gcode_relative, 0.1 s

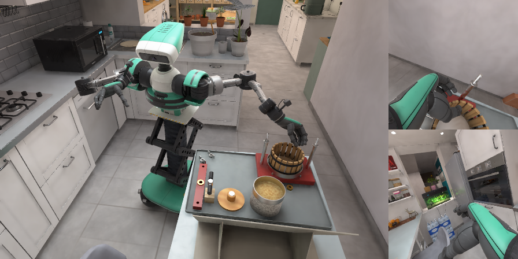R 468 16 315, 59 68 -43, 81 -49 32, 96, tips 15 -12 123, 21 106 124, 4 106 125, -13 107 122, -28 104 102. L 140 776 147, 56 53 -64, 76 -64 14, 31, tips 15 -24 124, 21 -70 126, 4 -70 125, -12 -70 121, -28 -73 110. Base. Camera 1086 733 826, -71 -37 -59, -46 89 0

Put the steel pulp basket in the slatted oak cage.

T2 G91 G1 X0.0 Y0.0 Z0.0 A0.0 B0.0 C0.0 S30.9
